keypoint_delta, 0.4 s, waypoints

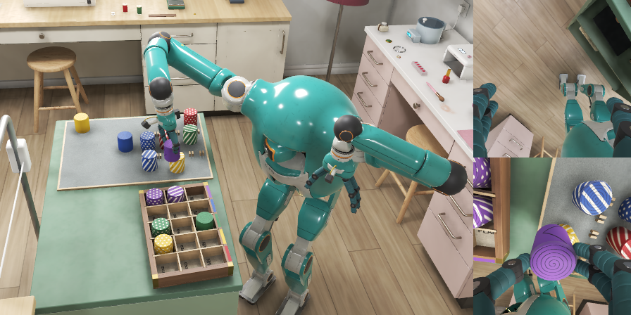R -160 1090 1401, 12 99 8, -46 -2 89, 47, tips 0 -32 145, 12 32 147, -12 32 147. L 328 994 1076, 0 100 1, -83 0 55, 126, tips 0 75 145, 12 -74 147, -12 -74 147. Base. Camera 1242, 4 63 78, 100 -6 0

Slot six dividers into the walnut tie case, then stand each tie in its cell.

R592513373493500514504500486t500515496i500487497m500487498 L500500499500500501500501501 B500500500
